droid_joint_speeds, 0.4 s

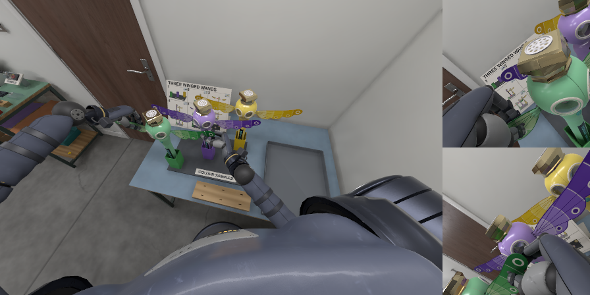R joints -15 10 -22 118 -24 -13 120, 484 -52 342, 57 82 1, 82 -57 -4, 0, tips 15 43 123, 23 52 124, 7 52 124, -11 43 56, -22 41 51. L joints 61 50 -66 87 84 -46 -10, 619 205 327, 4 -16 -99, -76 63 -13, 0, tips 15 -42 123, 20 -53 125, 5 -51 124, -12 -48 121, -27 -51 109. Torso joints 873. Base. Head -16 57. Camera 117 -20 811, 52 -15 -84, -28 -96 0

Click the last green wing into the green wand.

[-0.02, -0.09, -0.01, 0.00, -0.06, -0.01, -0.05, 1.00, 0.000, 0.000, 0.000, 0.000, 0.000, 0.000, 0.000, 0.000, 0.000, 0.000, 0.000, 0.000, 0.000, 0.000, 0.000, 0.00, -0.01, -0.01, 0.04, -0.04, 0.00, 0.04, 1.00, 0.000, 0.000, 0.000, 0.000, 0.000, 0.000, 0.000, 0.000, 0.000, 0.000, 0.000, 0.000, 0.000, 0.000, 0.000, 0.000, 0.000, 0.000, 0.000, 0.00, 0.00]
